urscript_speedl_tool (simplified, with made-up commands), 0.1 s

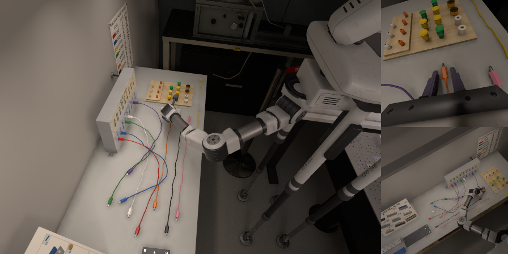R -28 940 963, 6 71 70, 100 -1 -8, 29. Base. Camera 1760, 6 74 67, 100 -9 0

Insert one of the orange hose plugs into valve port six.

speedl(in_tool([-0.001, 0.001, 0.004, 0.00, 0.00, 0.00]), a=5)
rq_move(189)
set_base([0.000, 0.000, 0.00])
